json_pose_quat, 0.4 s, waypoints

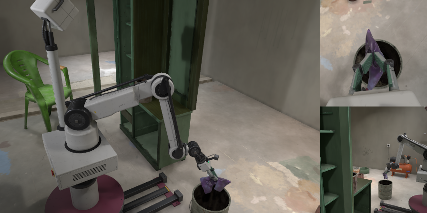R 698 -385 429, 46 -42 -78, -67 -74 0, 5. Camera -229 -1144 1521, 48 74 -47, 85 -53 4
{"arm": {"position": [0.698, -0.385, 0.429], "rotation": [0.118, 0.881, -0.338, 0.308], "gripper": 0.005}}

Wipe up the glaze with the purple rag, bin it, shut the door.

{"arm": {"position": [0.698, -0.385, 0.384], "gripper": 0.007}}
